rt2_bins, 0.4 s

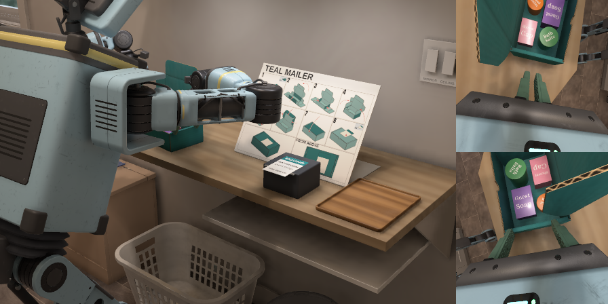R 497 -34 75, 12 52 -85, 97 -23 0, 76. L 574 233 110, -9 -42 -90, -98 22 -1, 11. Base. Camera -896 -1200 738, 75 54 -38, 58 -82 -2

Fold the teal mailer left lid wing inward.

0 128 128 128 128 128 128 77 151 137 143 135 126 128 255 128 128 128
